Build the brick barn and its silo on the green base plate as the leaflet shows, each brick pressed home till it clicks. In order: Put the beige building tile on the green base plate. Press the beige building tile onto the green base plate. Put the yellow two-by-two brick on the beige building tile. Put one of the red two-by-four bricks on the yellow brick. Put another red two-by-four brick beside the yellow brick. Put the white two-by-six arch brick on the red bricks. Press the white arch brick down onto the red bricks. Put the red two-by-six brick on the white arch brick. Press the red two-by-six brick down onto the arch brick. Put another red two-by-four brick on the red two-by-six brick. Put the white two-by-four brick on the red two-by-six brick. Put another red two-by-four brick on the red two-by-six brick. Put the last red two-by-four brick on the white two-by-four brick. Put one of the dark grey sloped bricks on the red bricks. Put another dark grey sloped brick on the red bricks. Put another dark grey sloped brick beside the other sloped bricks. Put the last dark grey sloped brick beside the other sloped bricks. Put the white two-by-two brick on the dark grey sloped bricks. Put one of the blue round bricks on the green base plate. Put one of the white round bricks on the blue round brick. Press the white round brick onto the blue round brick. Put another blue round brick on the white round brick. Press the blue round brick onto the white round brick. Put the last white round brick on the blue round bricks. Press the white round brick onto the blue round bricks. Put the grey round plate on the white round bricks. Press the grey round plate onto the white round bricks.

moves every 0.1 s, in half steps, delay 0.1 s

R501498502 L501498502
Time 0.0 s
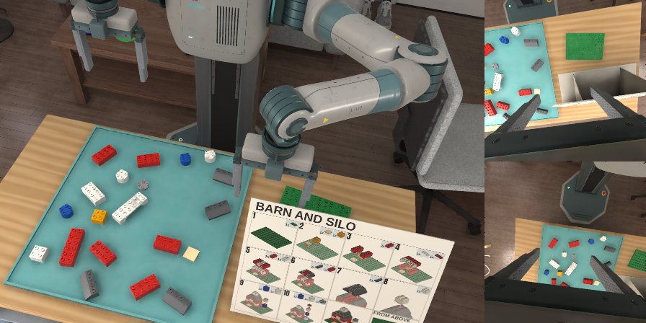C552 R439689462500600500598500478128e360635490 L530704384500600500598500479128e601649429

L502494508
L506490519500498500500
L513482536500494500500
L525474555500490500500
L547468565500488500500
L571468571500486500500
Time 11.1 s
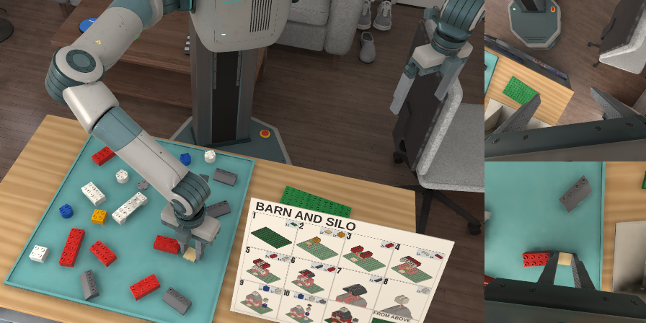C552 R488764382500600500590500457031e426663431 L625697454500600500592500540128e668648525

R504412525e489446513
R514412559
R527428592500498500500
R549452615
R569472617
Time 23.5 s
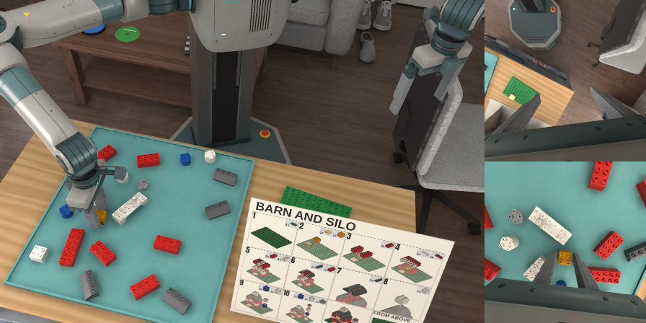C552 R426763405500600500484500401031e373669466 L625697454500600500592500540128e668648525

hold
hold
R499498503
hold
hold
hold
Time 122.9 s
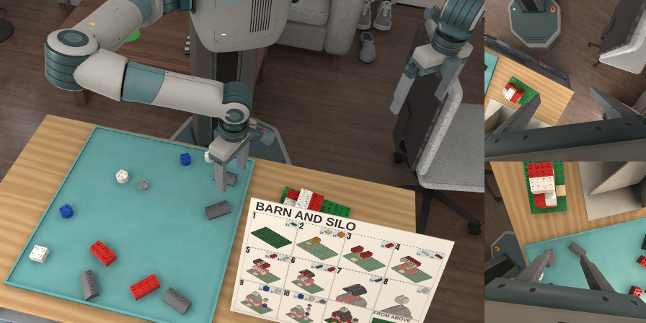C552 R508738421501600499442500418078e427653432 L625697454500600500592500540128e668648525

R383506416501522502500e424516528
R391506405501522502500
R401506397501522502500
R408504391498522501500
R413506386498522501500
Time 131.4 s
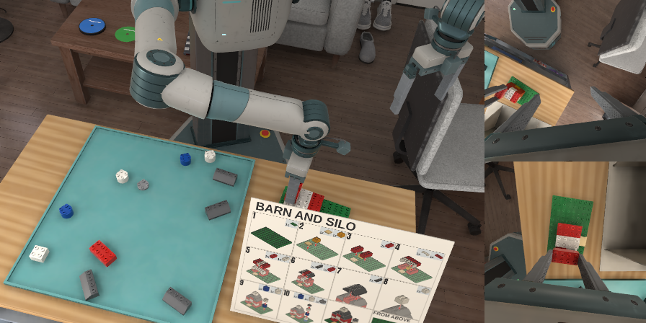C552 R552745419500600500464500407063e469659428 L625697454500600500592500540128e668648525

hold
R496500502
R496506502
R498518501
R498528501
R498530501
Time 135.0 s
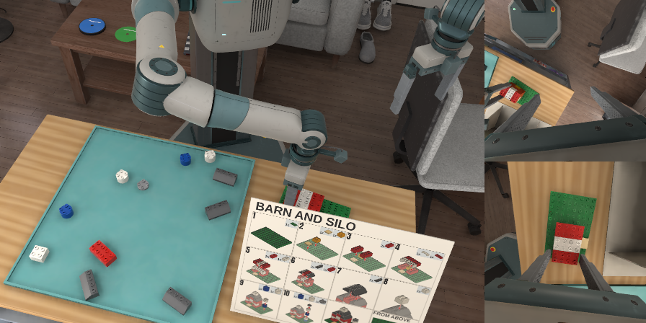C552 R552752419500600500464500407073e470664427 L625697454500600500592500540128e668648525

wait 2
R496486502
R495470503
R482442505
R465424510500502500473
R430424518
R396442523500506500500e400458505
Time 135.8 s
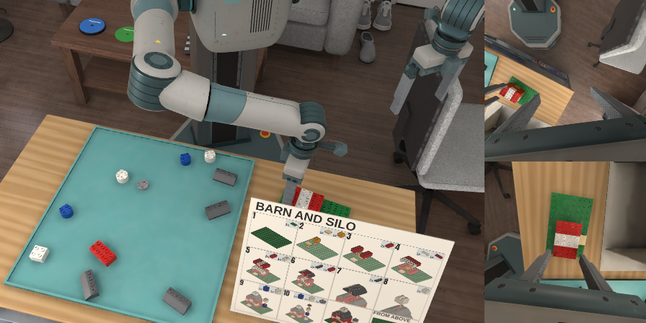C552 R550745419500600500464500407071e467659428 L625697454500600500592500540128e668648525

R371464523500508500500e377468508
R360480519500510500500e368478513
R355494513501510502500e366492518
R353500507503512501500e363500525
R354504500503512501500
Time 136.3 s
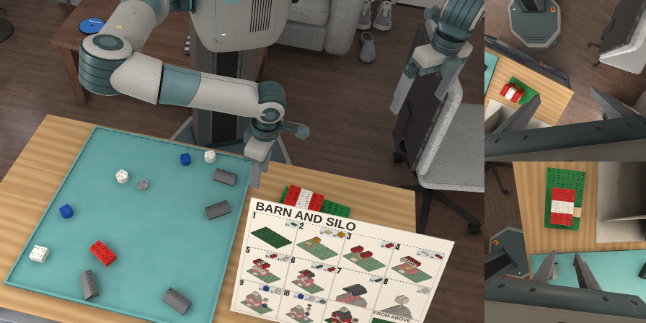C552 R525737423501600499459499409046e442652430 L625697454500600500592500540128e668648525

R355504493503512501500
R355506486501512502500
R358506477501512502500
R360506469500512500500e389514551
R362506459500512500500
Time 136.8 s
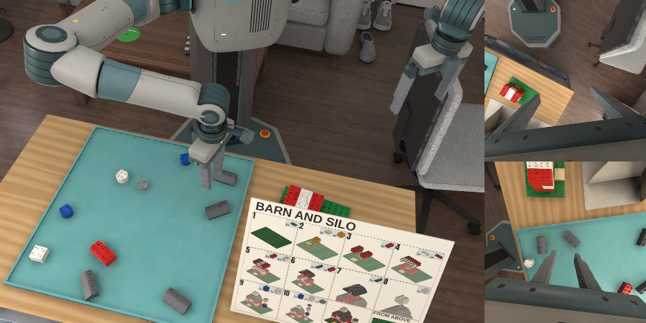C552 R496738420501600500451500413046e413655437 L625697454500600500592500540128e668648525

R364506451501512502500
R367504445501512502500
R372504437499512503500
R378506430498512501500
R380506422498512501500e463516527
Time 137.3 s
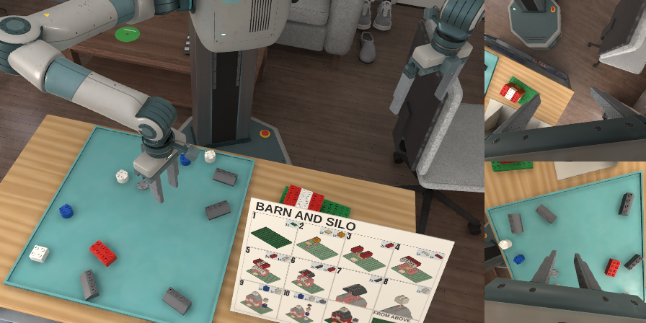C552 R468740409501600500444501417046e393659448 L625697454500600500592500540128e668648525

R384508417498512501500e476514518
R390512412499512503500e487512509
R396520409498510501500e499514498
R405532410498508501500
R418544417
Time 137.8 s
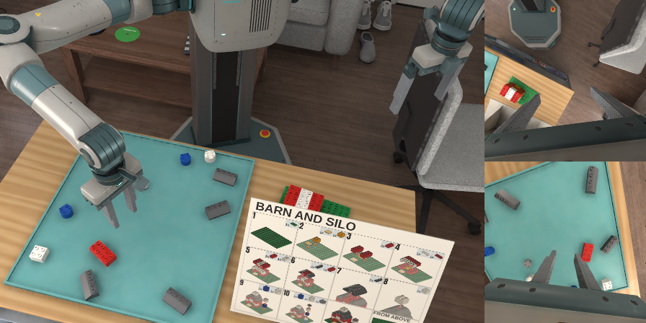C552 R444742391501600501437501422046e386662453 L625697454500600500592500540128e668648525

R444552439
R468556463
R487546484
R497530495
R500516500
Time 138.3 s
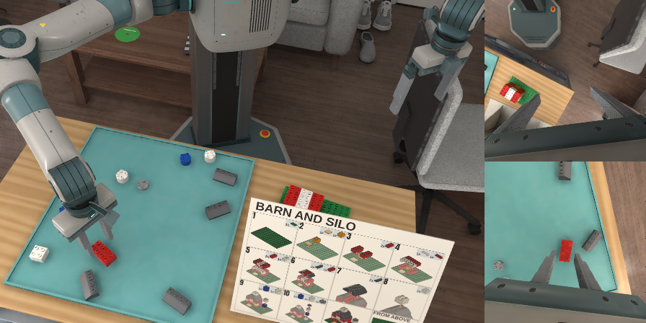C552 R433753379501600501436501424046e389667450 L625697454500600500592500540128e668648525

hold
hold
hold
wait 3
R504496503
hold
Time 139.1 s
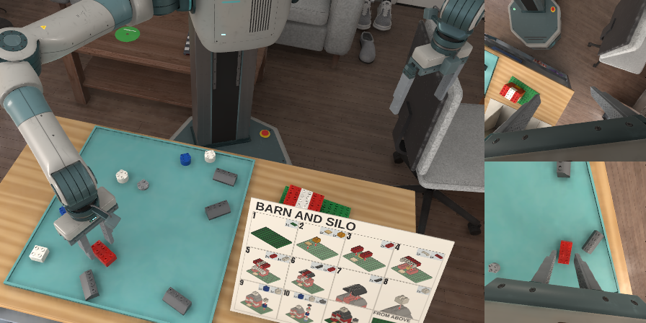C552 R433755379500600500436500424046e389668450 L625697454500600500592500540128e668648525

hold
R503498501
hold
R501498502
hold
R499504503
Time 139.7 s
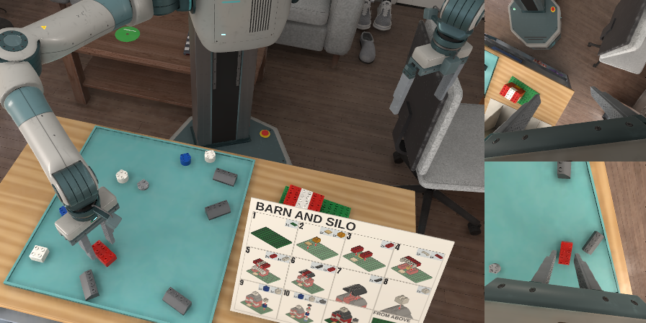C552 R433755379500600500436500424046e389668450 L625697454500600500592500540128e668648525

R497516504501502502500
R496528502
R498534501
R499532503
R499524503
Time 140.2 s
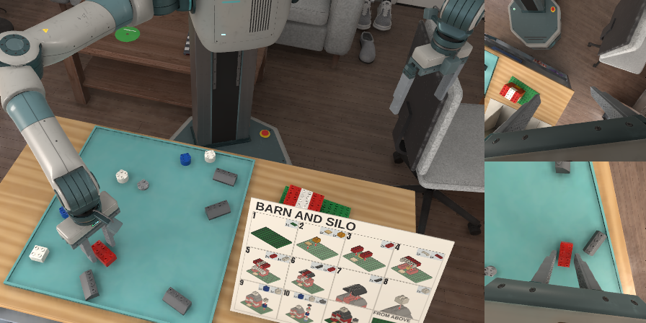C552 R433760379500600500435500424046e390670449 L625697454500600500592500540128e668648525

R499514503
R501506502
hold
hold
R501498502500500500460
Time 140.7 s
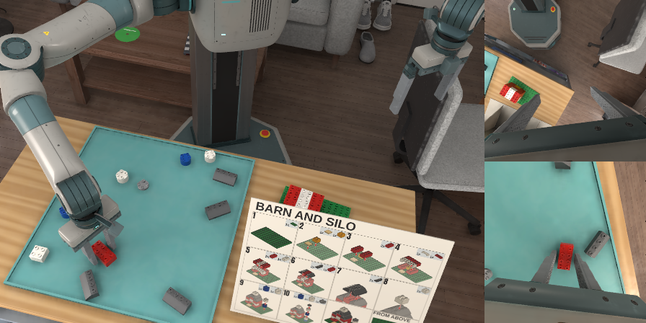C552 R433762379500600500435500424046e390671449 L625697454500600500592500540128e668648525

R499496503500500500460
R499496503500500500462
hold
hold
R501498502
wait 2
R501486502
R502470504
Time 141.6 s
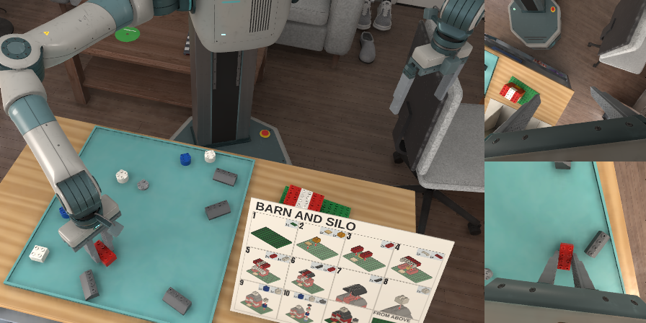C552 R433762379500600500435500424031e390671449 L625697454500600500592500540128e668648525

R513444511500502500500
R527426524500506500500e497464506
R553424544500512500500
R577432563500518500500
R596448575502526499500
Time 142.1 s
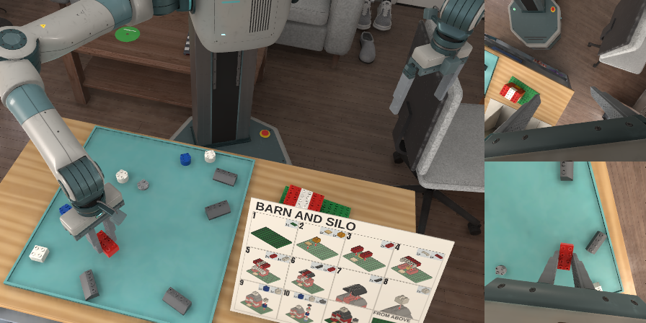C552 R437752382500600500433500426031e389666451 L625697454500600500592500540128e668648525

R607460578502532499500
R612470580502536499500e527474483
R615476581502538499500
R616480578502540499500
R618482574502540499500
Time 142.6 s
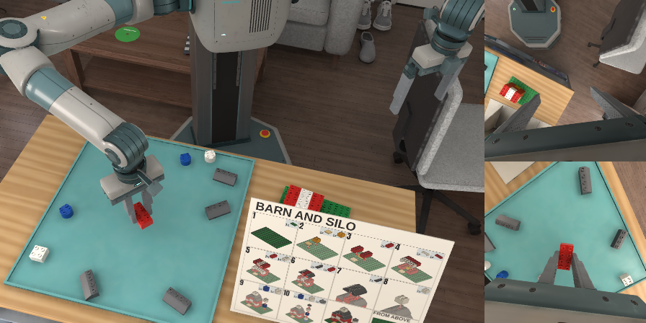C552 R458744398499600500418499443031e392661449 L625697454500600500592500540128e668648525

R621484571502540499500
R623484567500540500500e576474456
R624484564500540500500e587470455
R626482559499540498500e594472455
R627484554501540497500e601476456
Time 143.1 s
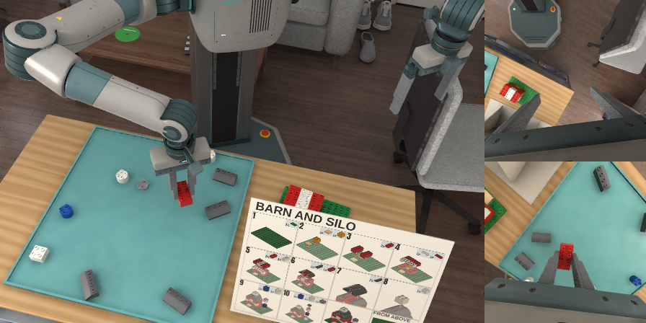C552 R483740412499600500405499469031e406655441 L625697454500600500592500540128e668648525

R629484548501540497500
R632484542502540499500
R635484534500540500500
R635482526499540498500
R637482517499538498500e632482478
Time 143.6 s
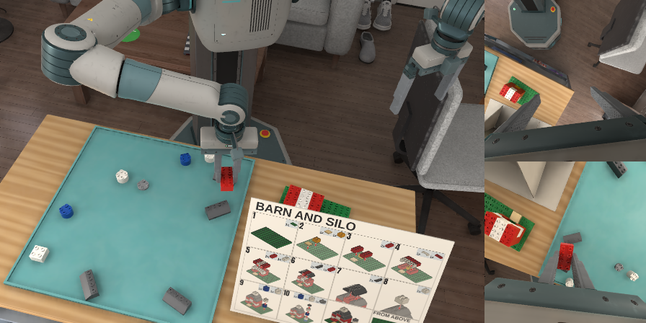C552 R508738421499600501400500494031e429650433 L625697454500600500592500540128e668648525

R636484508499538498500
R637486496499538498500
R635492483499536498500
R632500474499530498500
R620514466499522498500
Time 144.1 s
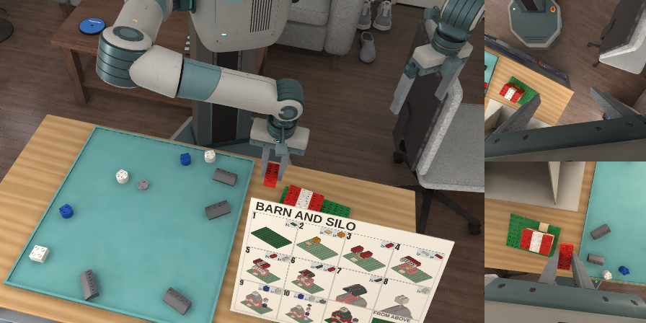C552 R540735423499600501403499525031e457648430 L625697454500600500592500540128e668648525

R602528462499516498500
R570542469
R540548481
R513542491
R503530496
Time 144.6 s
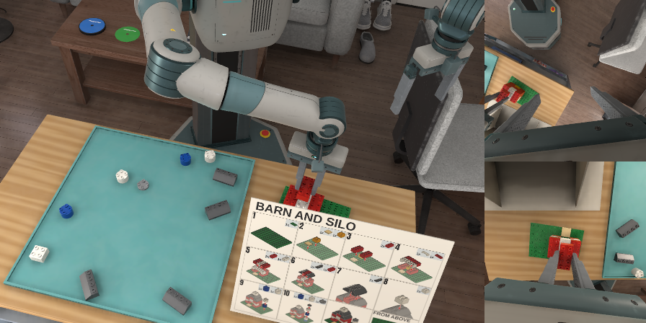C552 R559740417499600501407499536031e477654430 L625697454500600500592500540128e668648525

hold
hold
hold
hold
hold
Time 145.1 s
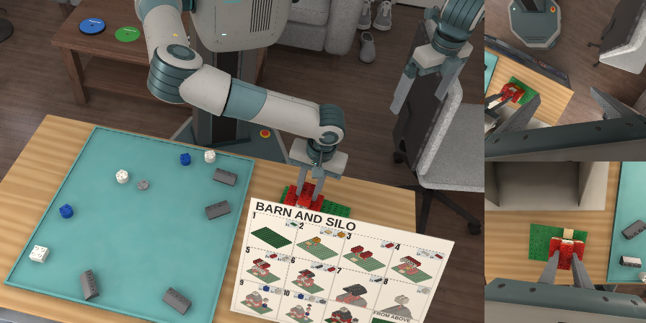C552 R560745416500600500407500536031e478657430 L625697454500600500592500540128e668648525

hold
R496498502
R495498503
R492498502
R494498501
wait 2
R498504501
R498508501
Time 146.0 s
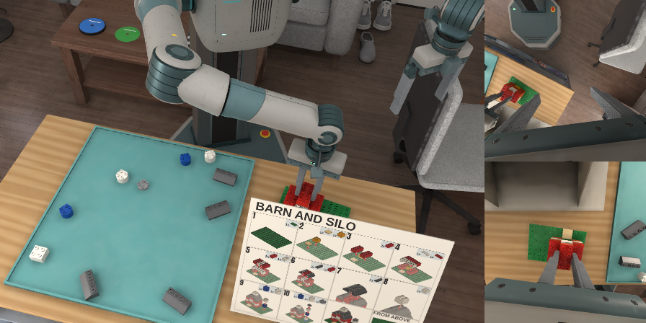C552 R560745416500600501407500536031e478657430 L625697454500600500592500540128e668648525

R496512502
R496514502
hold
hold
hold
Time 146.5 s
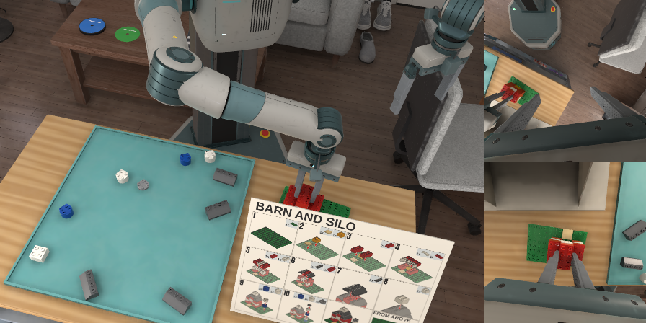C552 R560747416500600501407500536031e478658429 L625697454500600500592500540128e668648525

R498510501
R498516501
R498522501
R498528501
R498528501500500500500
R498520501
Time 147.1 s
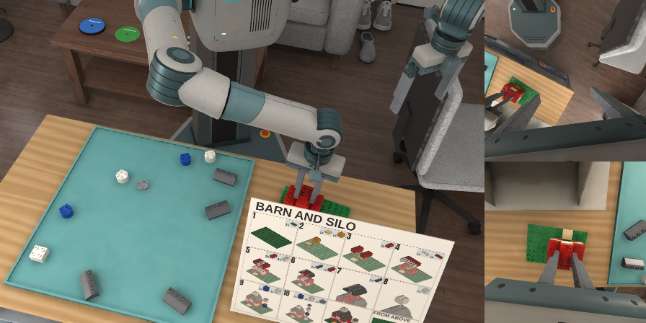C552 R560748416500600500407500536031e478659429 L625697455500600500592500540128e668648525

R498510501
R498500501
R498496501
R498494501
hold
R497494504
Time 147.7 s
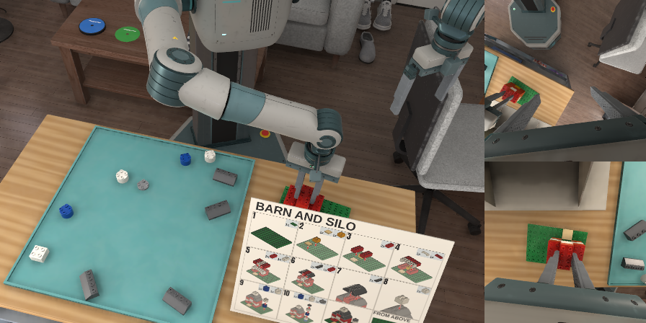C552 R560748416500600500407500536031e478659429 L625697454500600500592500540128e668648525

hold
hold
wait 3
R498500501
hold
R498500501500500500510
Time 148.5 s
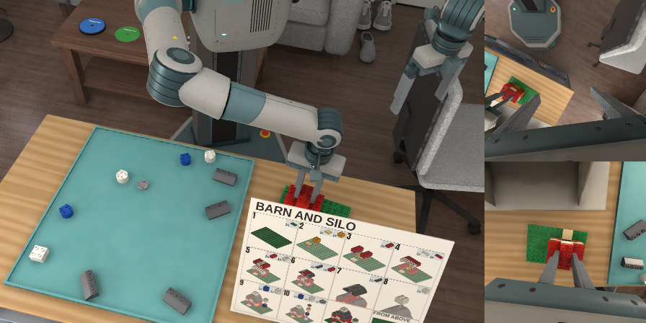C552 R560748416500600500407500536031e478659429 L625697454500600500592500540128e668648525

hold
hold
hold
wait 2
R496486502
R495470503
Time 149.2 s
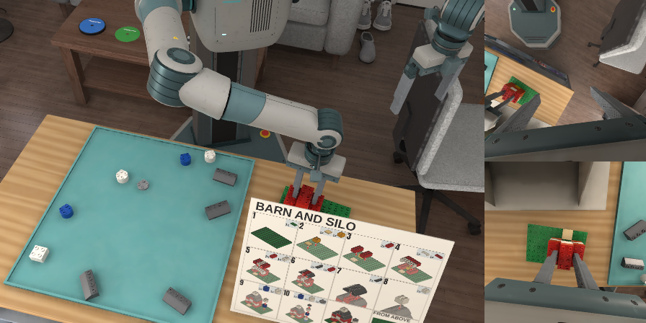C552 R560748416500600500407500536041e478659429 L625697454500600500592500540128e668648525

R486444508
R470426516500500500537
R438432532e437448502
R407452546e410450501
R384480559500500500500e391466500
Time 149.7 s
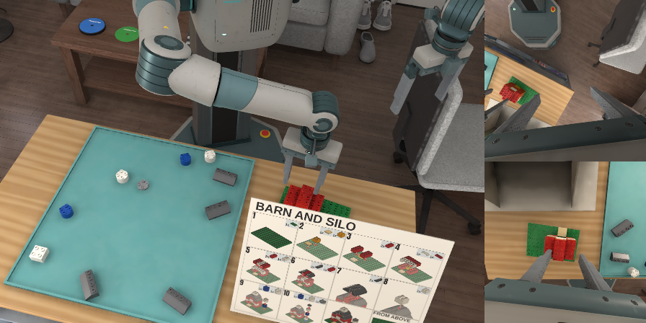C552 R554737419500600500407500536078e473652430 L625697454500600500592500540128e668648525

R374500562e385480501
R373514565
R373524565
R375532564
R379542562503498501500
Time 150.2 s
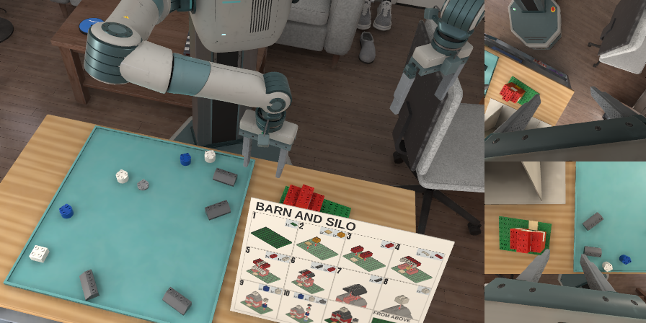C552 R529738431500600499407501536078e449646430 L625697454500600500592500540128e668648525

R389552556
R404562550
R433564536
R460560522
R481546511e500526496
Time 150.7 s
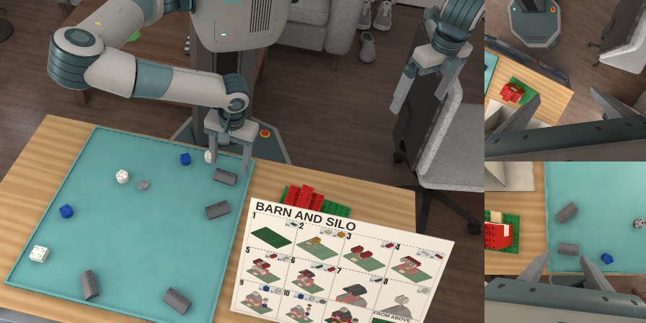C552 R509749441501600500406500535078e430652432 L625697454500600500592500540128e668648525

R491532505
R497516504
hold
hold
R498500501
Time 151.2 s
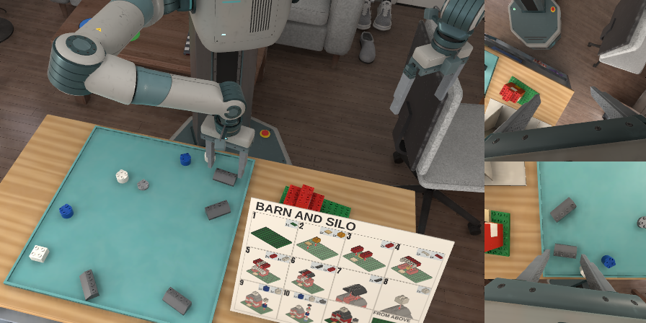C552 R507755441500600500406500535078e429656432 L625697454500600500592500540128e668648525

hold
hold
hold
hold
R501498502
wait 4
R497512499
R496526497
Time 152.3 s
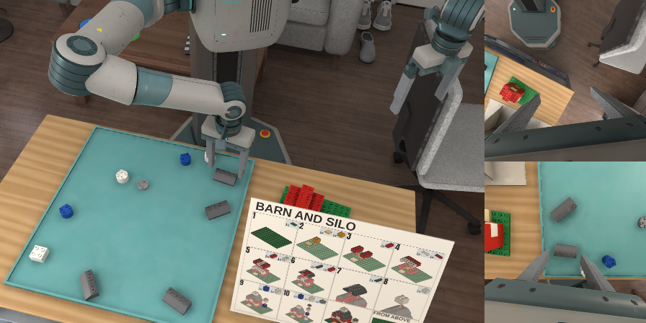C552 R508755441500600500406500535078e429656431 L625697454500600500592500540128e668648525

R496536497
R497536499
R498530501
R498522501
hold
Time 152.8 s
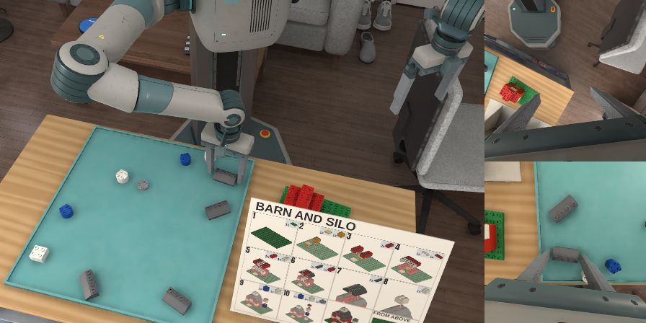C552 R507761441500600501406500535078e430660430 L625697454500600500592500540128e668648525

R498504501
hold
R498500501498500501460
R498500501498500501460
R499498503500500500460
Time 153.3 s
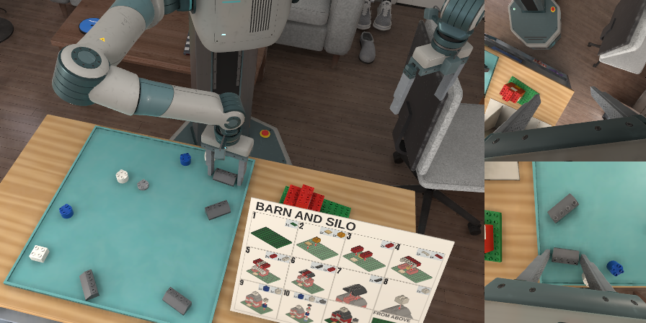C552 R507763441500600500406500535078e430661430 L625697454500600500592500540128e668648525

R499498503
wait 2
R498498501500500500490
R498498501500500500490
R498498501500500500490
hold
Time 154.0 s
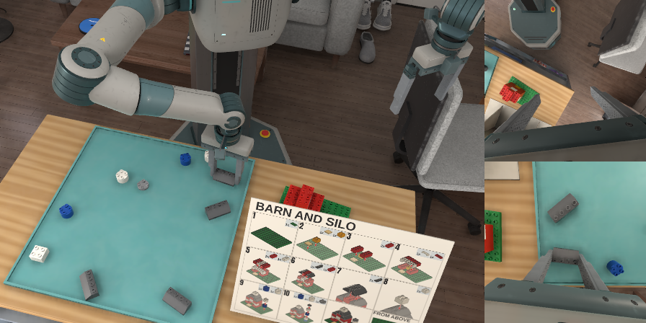C552 R507763441500600500406500535063e430661430 L625697454500600500592500540128e668648525

hold
R498494501
R498486501
R499472503497498499500
R503458501499494498500
R515444494500482500500e509460504
R529434486500468500500
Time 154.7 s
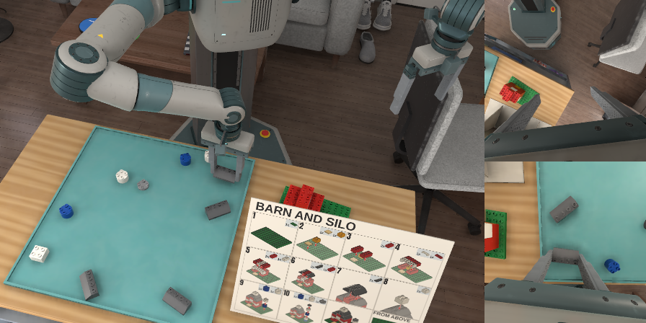C552 R508758441500600500406500533063e430659431 L625697454500600500592500540128e668648525

R551432477501452502500
R570434469500438500500
R582440462500430500500
R589444458500426500500
R595450457499424498500
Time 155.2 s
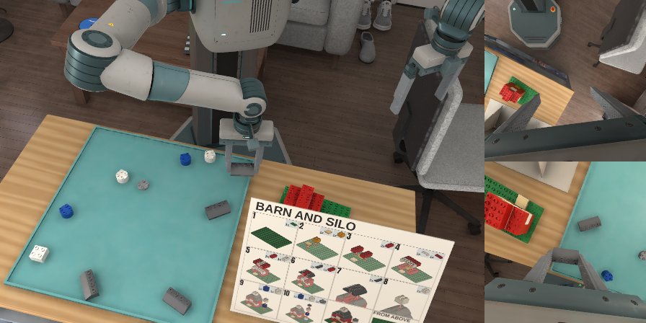C552 R520745435499600500400499495063e438651430 L625697454500600500592500540128e668648525

R597456456499424498500
R597462456499424498500
R598464454499424498500e591504496
R598468454499424498500e595506498
R599470453499424498500
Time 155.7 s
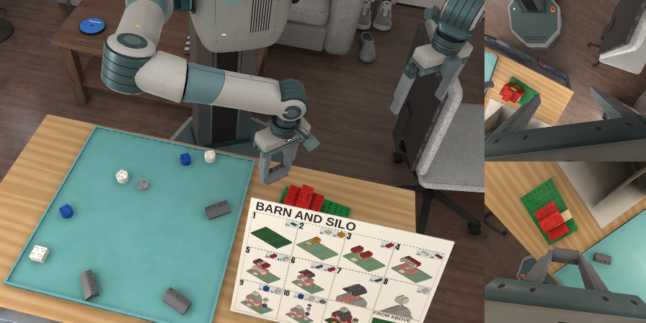C552 R541737425499600501418500443063e456651429 L625697454500600500592500540128e668648525

R597476456499426498500
R592484456497428499500
R582496462497438499500
R570506466497452499500
R551522477499470498500
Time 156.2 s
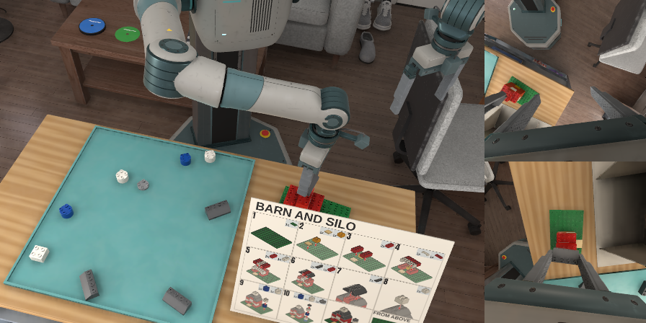C552 R561733416499600501455500411063e476654430 L625697454500600500592500540128e668648525

R534530484
R516532491
R505528497499498498500
R500520500
R498514501
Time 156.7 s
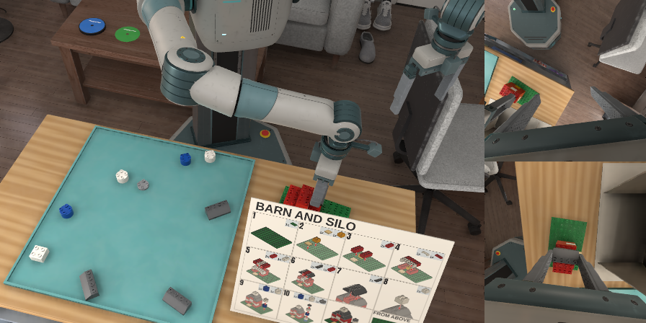C552 R567739413500600500464500407063e484659431 L625697454500600500592500540128e668648525

hold
R496502502
hold
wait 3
R498502501
R498508501498500501500
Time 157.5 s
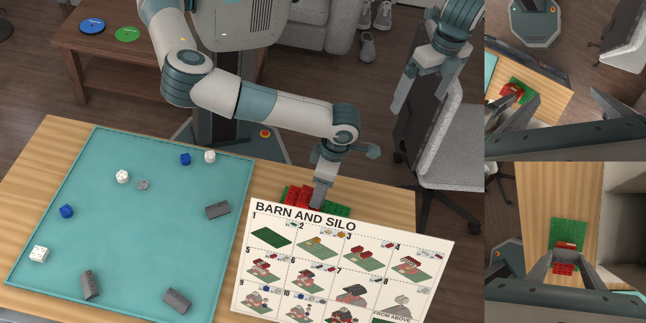C552 R567741413500600500464500407063e484660431 L625697454500600500592500540128e668648525

R498520501
R496528502
R496530502
R496524502
R496518502
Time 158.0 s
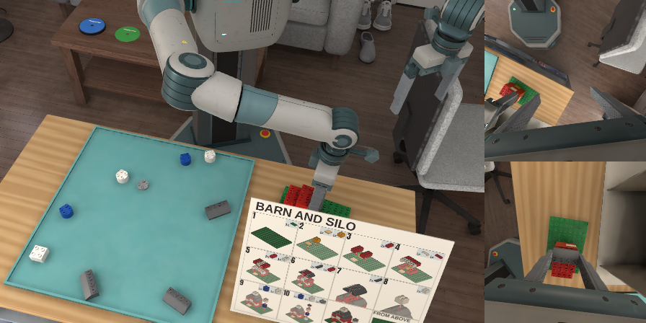C552 R567745413499600500464499407063e485663430 L625697454500600500592500540128e668648525

R496514502
hold
hold
R498510501
R498516501
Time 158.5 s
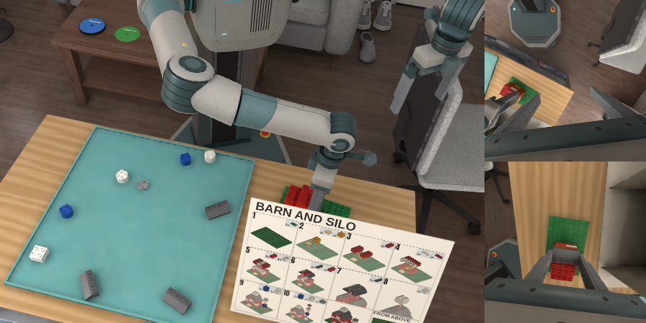C552 R567748413500600500464499407063e484664430 L625697454500600500592500540128e668648525

R498524501
R498528501
R496528502
R496524502
R496510502
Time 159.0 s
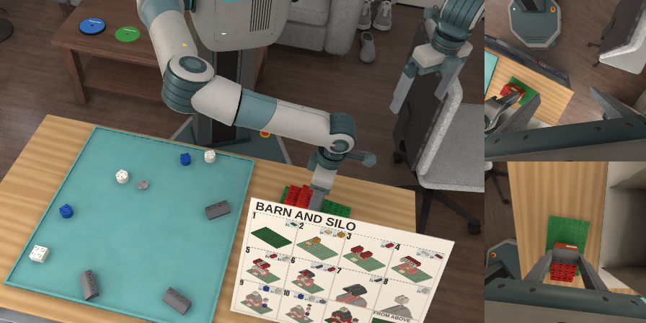C552 R567749413500600499464499407063e485665430 L625697455500600500592500540128e668648525

R496500502
R496496502
R498494501
hold
hold
hold
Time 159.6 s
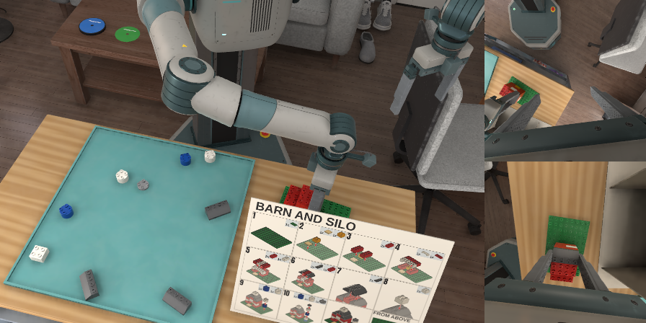C552 R567749413500600500464499407063e484665430 L625697454500600500592500540128e668648525

R496494502
hold
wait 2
R498498501
R498500501
hold
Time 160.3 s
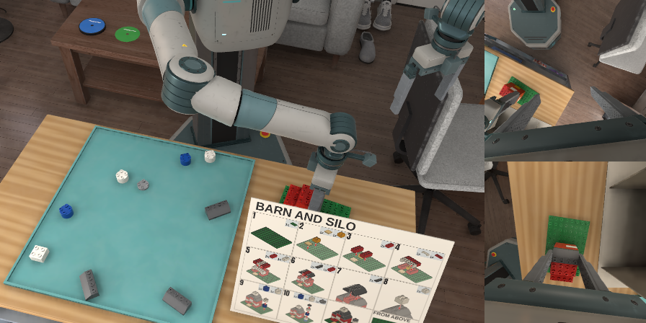C552 R567748413499600500464499407063e484665430 L625697454500600500592500540128e668648525

R497500504500500500510
hold
R496498502
hold
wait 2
R498486501
